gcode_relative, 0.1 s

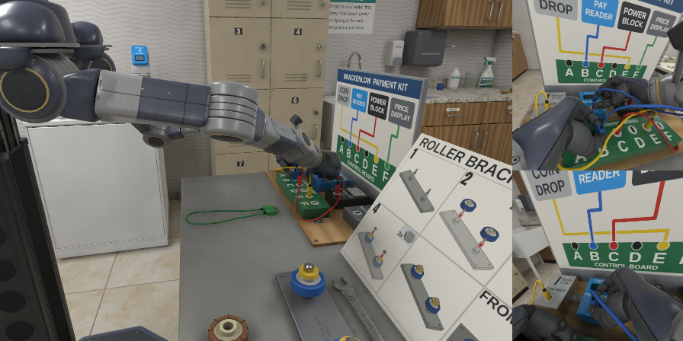R 715 51 65, 16 67 -73, 99 -15 8, 4, tips 16 35 124, 16 62 125, 7 45 62, -10 44 55, -22 42 51. L 633 71 64, 6 -71 -71, -100 -1 -7, 3, tips 16 -36 123, 15 -63 126, 7 -45 62, -10 -43 56, -22 -42 51. Base. Camera 264 -822 426, 25 90 -35, 96 -27 0

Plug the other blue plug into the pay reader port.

T1 G91 G1 X-0.2 Y-0.5 Z1.9 A0.0 B0.0 C0.0 S0.0
T1 M100 (thumb) -0.7 -6.0 4.0
T1 M100 (index) -0.8 5.4 4.1
T2 G91 G1 X0.2 Y0.1 Z2.7 A0.0 B0.0 C0.0 S0.0
T2 M100 (thumb) -1.7 6.6 3.9
T2 M100 (index) -1.9 -6.9 4.2
